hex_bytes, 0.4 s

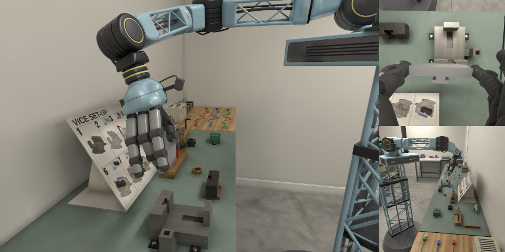R -59 199 509, 34 94 -9, -24 0 -97, 96, tips 0 -62 176, 30 95 176, 0 57 178, -30 95 176. Base. Camera 401, 0 26 96, 100 0 0

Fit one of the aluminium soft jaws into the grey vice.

7C893C88082F7F87A5772800800800800800800800800800800800800800800800
